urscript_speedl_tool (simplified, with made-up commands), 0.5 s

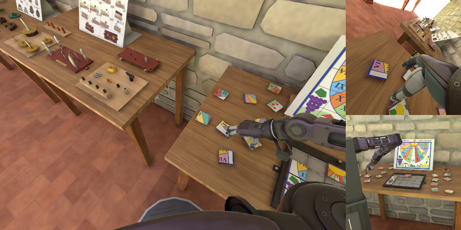R 242 524 241, 0 100 0, -85 0 53, 75, tips 13 -5 104, 20 83 105, 5 83 105, -8 33 55, -18 33 50. Base. Camera 1432, 0 83 56, 100 0 0

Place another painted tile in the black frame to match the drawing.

speedl(in_tool([-0.078, 0.203, 0.004, 0.01, 0.01, -0.01]), a=5)
rq_move(17)
set_thumb([0.000, 0.000, 0.000])
set_index([0.000, 0.000, 0.000])
set_middle([0.000, 0.000, 0.000])
set_ring([0.000, 0.000, 0.000])
set_little([0.000, 0.000, 0.000])
set_base([0.000, 0.000, 0.000])
